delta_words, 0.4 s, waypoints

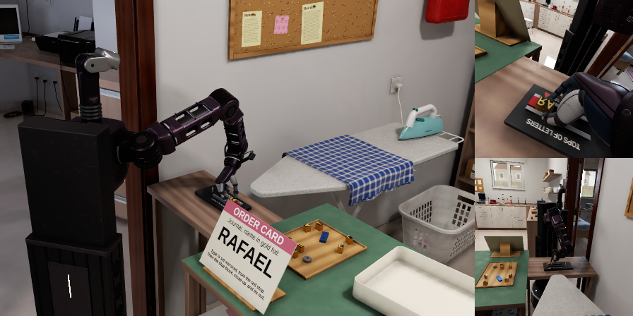R 3 915 1723, 26 91 -33, -77 -1 -64, 20, tips 12 16 105, 13 61 105, 6 37 60, -8 33 53, -19 33 48. Base. Camera 1805, 1 40 92, 100 -3 0

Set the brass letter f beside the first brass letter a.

R right 32 up 52 near 27 tipaway 5 cw 12 tipright 7 close 1t500500500i500500501m499500502r500500502l501500503 B500500500
